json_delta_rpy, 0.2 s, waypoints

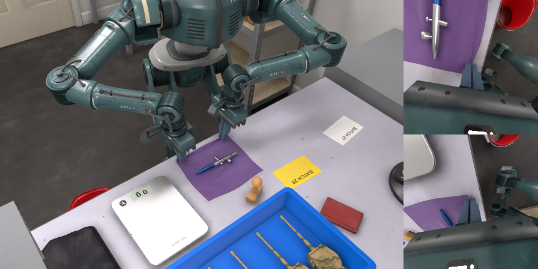R 407 -212 14, -3 13 -99, -97 -23 0, 2. L 366 -58 14, 4 -13 -99, -97 -24 0, 2. Base. Camera 1103 -454 846, -65 28 -71, 37 93 3

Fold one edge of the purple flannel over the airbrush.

{"right": {"position": {"x": 3.5, "y": 0.5, "z": 13.8}, "rotation": {"roll": -0.1, "pitch": 0.2, "yaw": 0.0}, "grip": 0.03}, "left": {"position": {"x": 3.4, "y": 0.4, "z": 16.1}, "rotation": {"roll": 0.6, "pitch": 0.1, "yaw": -0.1}, "grip": 0.03}, "base": {"forward": -0.4, "left": 0.1, "turn_left": 0.0}}
